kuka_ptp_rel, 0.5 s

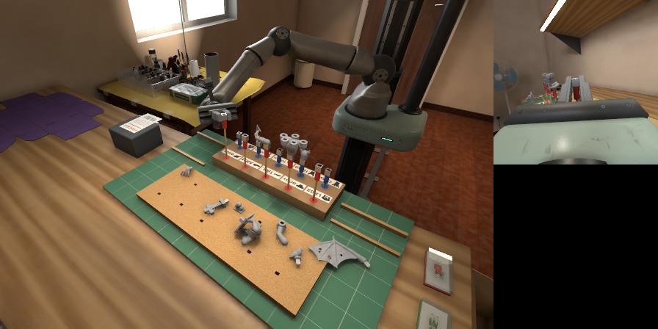R joints 68 73 49 74 65 77 50, 645 -254 175, 59 73 34, 78 -63 0, 13. Torso joints 449. Base. Camera 1122 138 491, -66 -44 -61, -56 83 0

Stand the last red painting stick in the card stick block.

PTP_REL {A1 -0.16, A2 0.99, A3 -0.44, A4 -0.30, A5 -0.37, A6 0.30, A7 -0.68}
GRIP(0.0)
